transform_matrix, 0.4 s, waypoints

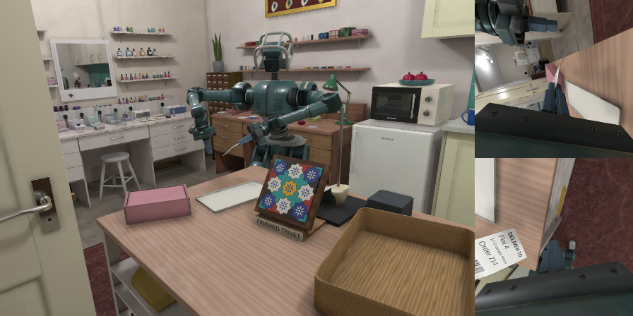R 538 -148 126, -4 24 -97, 15 -96 -24, 0. L 507 19 180, 78 -52 -34, -7 46 -89, 0. Base. Camera 1824 755 557, -83 -48 -29, -49 87 -4
right matrix: 0.988 0.149 -0.040 0.538 0.154 -0.959 0.238 -0.148 -0.003 -0.241 -0.970 0.126; gripper: 0.000
left matrix: -0.618 -0.074 0.783 0.507 -0.719 0.458 -0.523 0.019 -0.320 -0.886 -0.336 0.180; gripper: 0.000
base: 0.000 0.000 0.000

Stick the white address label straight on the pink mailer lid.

right matrix: 0.989 0.145 -0.039 0.538 0.150 -0.959 0.239 -0.148 -0.002 -0.242 -0.970 0.126
left matrix: -0.618 -0.074 0.783 0.507 -0.718 0.458 -0.523 0.018 -0.320 -0.886 -0.337 0.180
base: 0.005 -0.026 0.048
